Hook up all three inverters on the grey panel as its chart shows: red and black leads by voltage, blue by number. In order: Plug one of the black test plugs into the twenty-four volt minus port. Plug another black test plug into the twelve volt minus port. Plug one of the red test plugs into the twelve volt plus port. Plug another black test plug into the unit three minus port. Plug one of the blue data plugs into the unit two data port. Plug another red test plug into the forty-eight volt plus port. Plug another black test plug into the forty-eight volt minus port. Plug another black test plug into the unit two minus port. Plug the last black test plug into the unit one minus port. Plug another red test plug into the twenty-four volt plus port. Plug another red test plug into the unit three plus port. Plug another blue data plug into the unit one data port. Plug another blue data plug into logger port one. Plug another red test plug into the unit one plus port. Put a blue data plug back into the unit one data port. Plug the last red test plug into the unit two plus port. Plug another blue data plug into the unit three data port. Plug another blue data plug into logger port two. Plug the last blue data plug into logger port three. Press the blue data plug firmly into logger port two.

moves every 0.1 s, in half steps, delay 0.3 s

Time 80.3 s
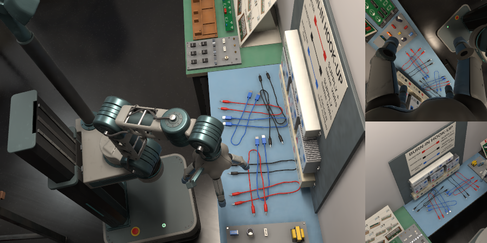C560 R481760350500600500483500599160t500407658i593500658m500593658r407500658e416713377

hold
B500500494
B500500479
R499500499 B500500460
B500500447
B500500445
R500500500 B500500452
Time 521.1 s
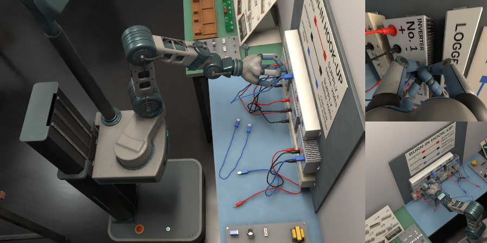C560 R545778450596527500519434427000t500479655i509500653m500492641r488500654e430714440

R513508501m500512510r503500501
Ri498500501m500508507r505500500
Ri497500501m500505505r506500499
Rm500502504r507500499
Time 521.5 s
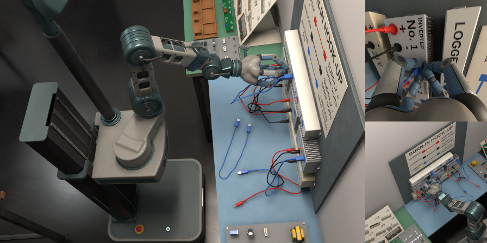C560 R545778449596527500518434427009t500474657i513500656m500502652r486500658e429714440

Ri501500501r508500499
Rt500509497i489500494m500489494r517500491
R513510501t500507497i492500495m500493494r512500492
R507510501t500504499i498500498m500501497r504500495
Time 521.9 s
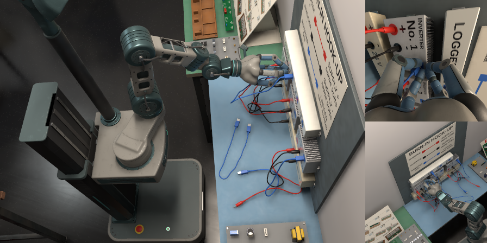C560 R544778449596527500518434427015t500474657i512500657m500507657r487500660e429714440

R503510500t500492502i516500501m500520501r485500499
R500510500t500492503m500520502r484500500
R484516499499498499500t500491502i520500502m500519502r481500501
R463528502497496492500t500498501i513500502e494504516
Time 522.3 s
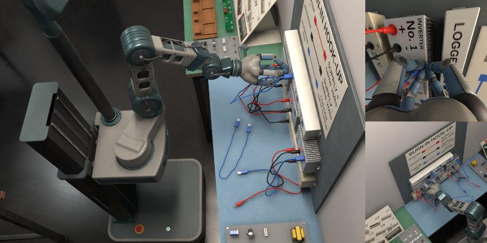C560 R545778449596527500518434427014t500478656i513500656m500511656r488500657e429714440

R452530502494496486500i505500501m500504500r494500500e493506523
R452526502494496486500t500502500m500498500r501500500e498510520
R473518500497496492500t500505500i495500500m500494500r506500500e505508510
R493508499t500506500i494500500e502506504
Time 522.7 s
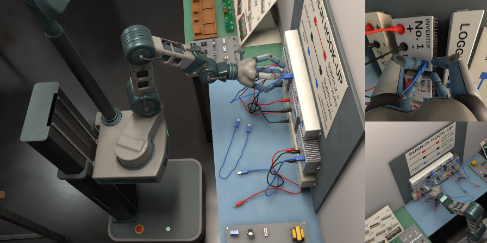C560 R540782449597523501517433428039t500471658i531500658m500529658r470500658e429714442

R503502500t500506500i494500500m500494500r506500500
R504498501t500506500i494500500m500494500r506500500
R504498498t500506500i494500500m500494500r506500500
Rt500506500i494500500m500494500r506500500
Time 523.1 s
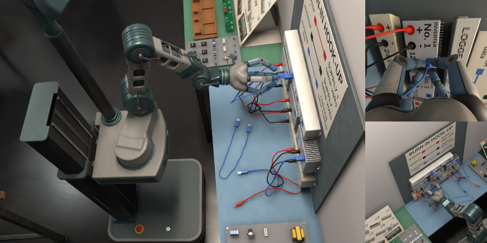C560 R535785450598518503515430430027t500477658i526500658m500524658r475500658e429716444

R503500500t500506500i494500500m500494500r506500500
Rt500506500i494500500m500494500r506500500e497506503
Rt500506500i494500500m500494500r506500500
R500498500t500506500i494500500m500494500r506500500
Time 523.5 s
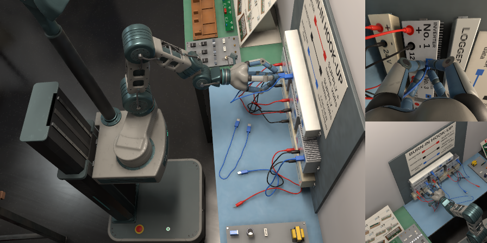C560 R536784450598518503515430430015t500483658i520500658m500518658r481500658e429715444

R503498500t500506499i494500499m500494499r506500499
R503498500i494500499m500499499r507500499
R507498501t500502499i493500499r502500499
R516498501i493500499r501500499
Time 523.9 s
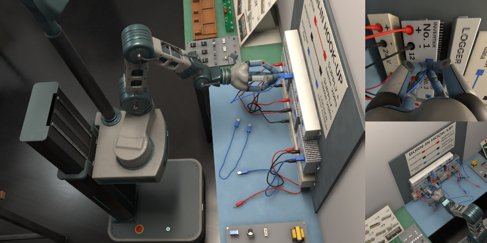C560 R536784450598518503515430430002t500490659i513500658m500512658r487500659e428716444

R520500499i492500499
R524500497i492500499
R525502496i491500498
R524504495500502500500t500504498i494500497r504500498
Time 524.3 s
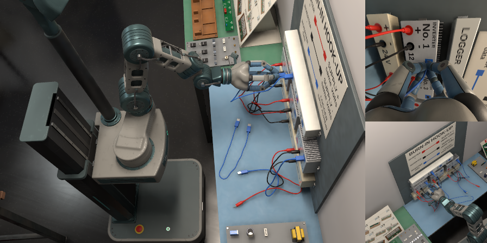C560 R537784450598518503515430430003t500490659i511500659m500512657r487500658e429716444

R521504492t500516491i478500485m500480488r524500486
Rt500527482i463500470m500465474r539500472
Rt500533475i454500458m500457462r546500460
Ri456500459m500458463
